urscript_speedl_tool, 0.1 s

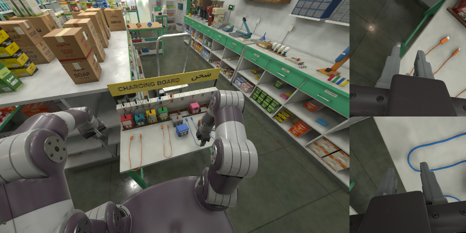R 184 723 411, -1 100 0, -16 0 99, 40. L -413 542 352, -23 95 23, 72 1 69, 26. Base. Camera 776, 0 74 67, 100 0 0

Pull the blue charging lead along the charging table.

speedl(in_tool([0.000, 0.002, 0.019, 0.01, -0.04, 0.09]), a=5) # right
rq_move(148) # right
speedl(in_tool([0.000, 0.000, 0.000, 0.00, 0.00, 0.00]), a=5) # left
rq_move(185) # left
set_base([0.000, 0.000, 0.00])
